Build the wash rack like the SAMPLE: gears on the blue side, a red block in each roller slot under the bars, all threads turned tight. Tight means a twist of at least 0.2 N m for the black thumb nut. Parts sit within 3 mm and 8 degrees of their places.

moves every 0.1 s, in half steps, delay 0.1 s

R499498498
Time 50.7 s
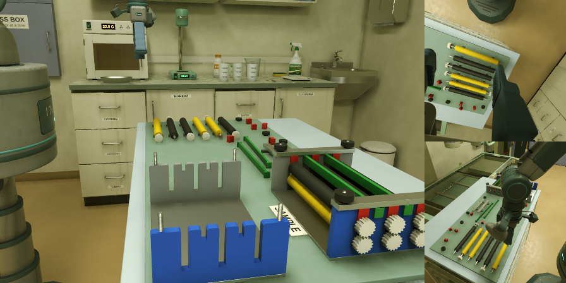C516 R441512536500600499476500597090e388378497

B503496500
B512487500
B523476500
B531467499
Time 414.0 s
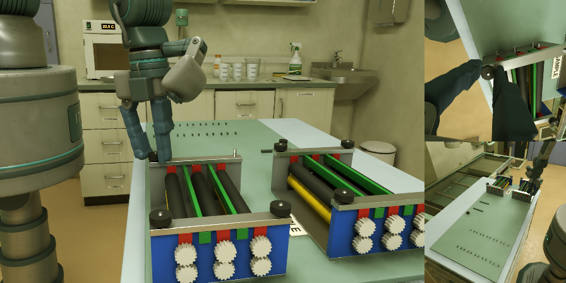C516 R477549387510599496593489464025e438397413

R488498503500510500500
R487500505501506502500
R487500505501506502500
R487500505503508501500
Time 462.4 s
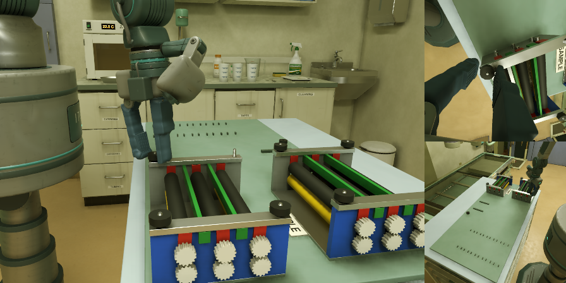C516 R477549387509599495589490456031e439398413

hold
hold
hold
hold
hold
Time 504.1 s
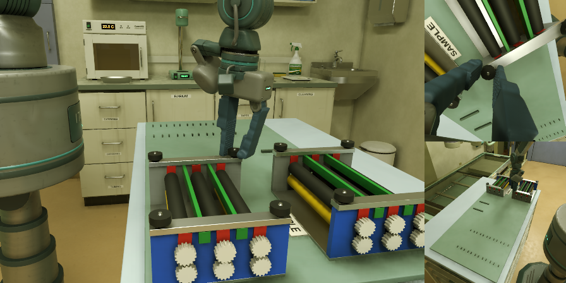C516 R507549397492599507426489567025e456412419

R510494506501612498500
R511494504500612500500
R510494502500612500500
R510494499502608500500
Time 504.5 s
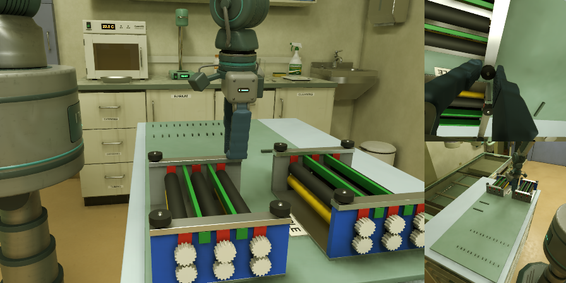C516 R509549398500599510500490599025e455411418

R508494498501594498500
R505494497502576499510
R502494499500544500505
R500496500500516500500
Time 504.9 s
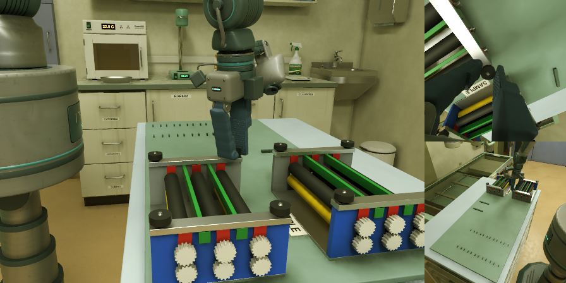C516 R512549397507599508564489576025e454410418

hold
hold
hold
hold
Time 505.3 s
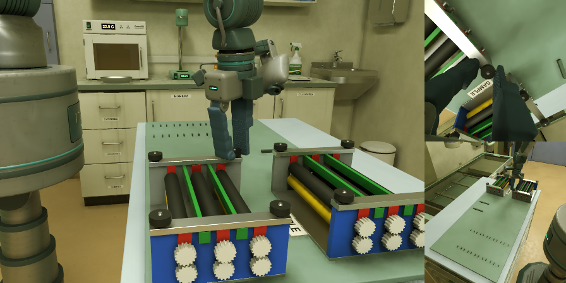C516 R512549397507599508569489571030e454409419

hold
R496498502
hold
R496498502
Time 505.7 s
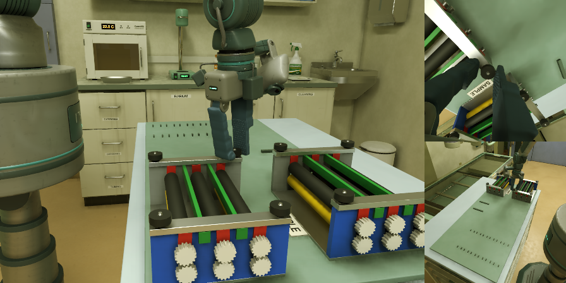C516 R512549397507599508569489572030e454409419

hold
hold
hold
R500494500500526500500
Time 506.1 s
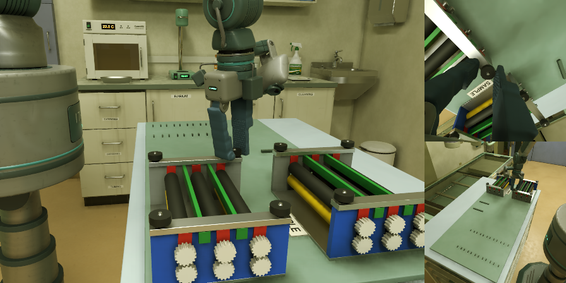C516 R512549397507599508569489572030e454409419

R503490497500554500500
R505488494500578500500
R505490491500590500500
R505492489500596500500
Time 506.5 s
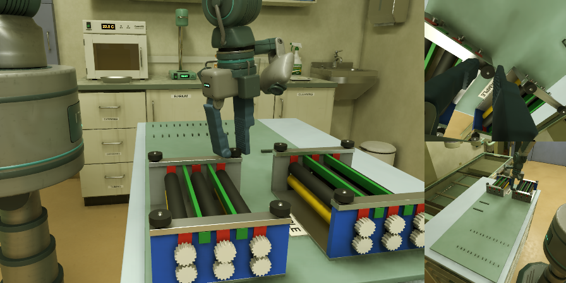C516 R513548396509599504593490536030e453408420

R501494488500598500500
R497500488500598498500
R492504489500598498500
R489504491500598500500
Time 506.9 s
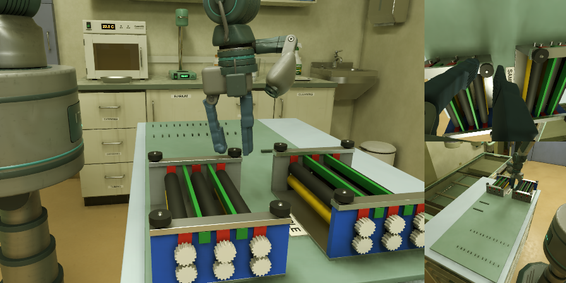C516 R513548393510599498596490474030e453408420

R489504492500596500500
R489502496500584500500
R490500499500568500500
R493498500500540500500
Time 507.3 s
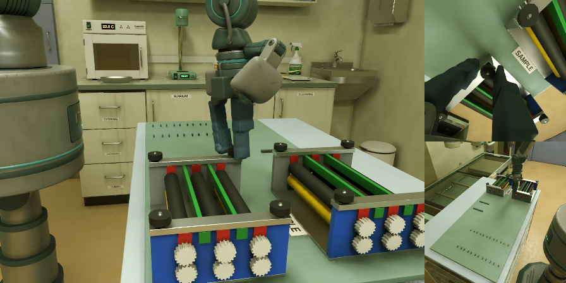C516 R512549392506599492558490419030e454409421

R495498502500514500470
hold
R495496502
hold
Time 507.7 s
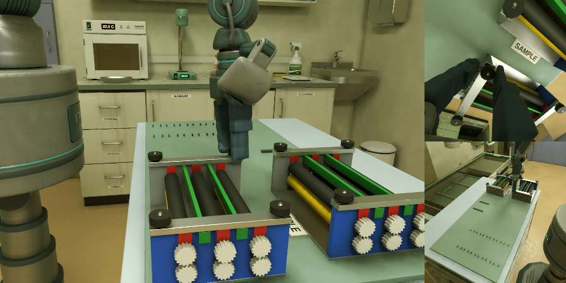C516 R511549391505599491543489410026e454409422

hold
hold
R494496504
R493498508500502500500
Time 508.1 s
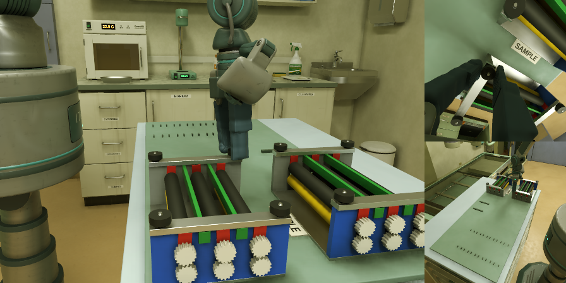C516 R511549391505599491543489410024e454409422

R493498508500510500500
R491498507500518500500
R491498507500528500500
R491498508501532503500
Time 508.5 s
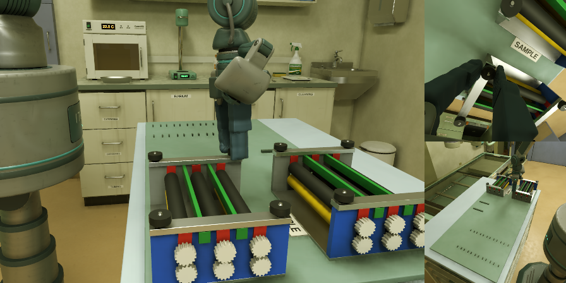C516 R511549391505599490535489407024e454408422

R490498508501530502500
R490498508500526500500
R491498507500516500500
hold
